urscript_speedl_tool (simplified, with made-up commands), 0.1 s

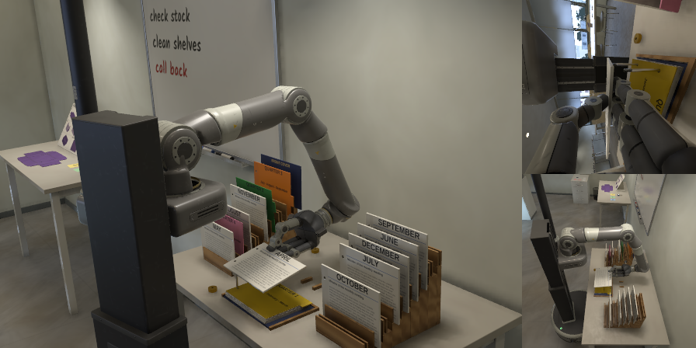R -5 729 1670, -80 25 -55, 21 97 14, 0, tips 0 -11 175, 30 12 189, 0 12 189, -30 12 190. Base. Camera 861, -2 28 96, 100 6 0

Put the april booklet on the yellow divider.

speedl(in_tool([0.000, 0.000, 0.000, 0.00, 0.00, 0.00]), a=5)
rq_move(255)
set_thumb([0.000, 0.000, 0.000])
set_index([0.000, 0.000, 0.000])
set_middle([0.000, -0.026, -0.010])
set_ring([0.000, 0.000, 0.000])
set_base([0.000, 0.000, 0.00])
